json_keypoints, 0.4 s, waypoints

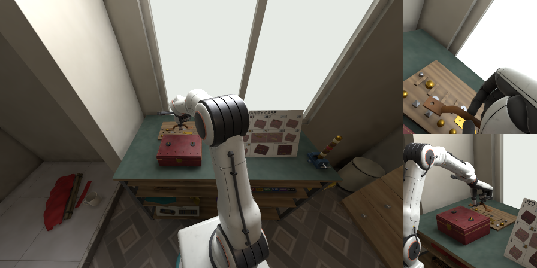R 759 50 111, 4 0 -100, 98 -21 4, 0, tips 24 50 155, 26 81 157, 9 62 97, -14 58 86, -31 57 78. Base. Camera 22 132 709, 70 -22 -68, -30 -95 0
{"arm": {"points": [754.4, 50.3, 231.3, 749.2, 52.0, 111.0, 769.1, 47.8, 111.8], "thumb": [24.3, 49.8, 154.6], "index": [25.7, 81.0, 156.7], "middle": [9.2, 61.9, 97.4], "ring": [-13.8, 57.9, 86.4], "little": [-30.6, 56.8, 78.2]}, "base": [0.0, 0.0, 0.000]}

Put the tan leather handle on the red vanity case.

{"arm": {"points": [647.7, 70.2, 271.8, 640.3, 72.7, 151.7, 659.4, 66.9, 152.1], "thumb": [24.5, 52.1, 153.8], "index": [25.9, 78.8, 155.7], "middle": [9.1, 61.9, 98.0], "ring": [-13.9, 58.1, 86.2], "little": [-30.2, 56.8, 78.8]}}
